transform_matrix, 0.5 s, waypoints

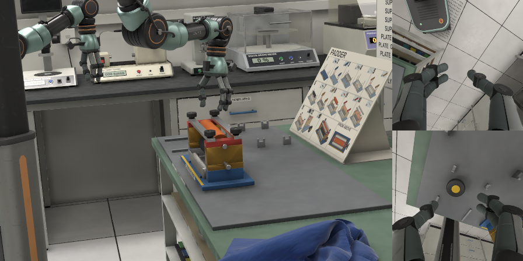R 521 -183 944, -15 2 -99, -10 -99 0, 73, tips 0 -46 145, 12 45 147, -12 45 147. L 414 270 1017, 0 0 -100, 19 98 0, 36, tips 0 27 145, 12 -26 147, -12 -25 146. Base. Camera -958 -1512 1332, 71 67 -23, 68 -73 -5
right matrix: 0.983 -0.105 -0.151 0.521 -0.103 -0.994 0.018 -0.183 -0.152 -0.002 -0.988 0.944; gripper: 0.073; thumb: 0.000 -0.046 0.145; index: 0.012 0.045 0.147; middle: -0.012 0.045 0.147
left matrix: -0.982 0.187 0.001 0.414 0.187 0.982 -0.001 0.270 -0.001 -0.001 -1.000 1.017; gripper: 0.036; thumb: 0.000 0.027 0.145; index: 0.012 -0.026 0.147; middle: -0.012 -0.025 0.146
base: 0.000 0.000 0.000

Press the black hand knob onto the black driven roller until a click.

right matrix: 0.984 -0.097 -0.152 0.524 -0.095 -0.995 0.017 -0.171 -0.153 -0.002 -0.988 0.930; gripper: 0.074
left matrix: -0.982 0.187 0.000 0.414 0.187 0.982 -0.001 0.271 0.000 -0.002 -1.000 1.016; middle: -0.012 -0.026 0.146
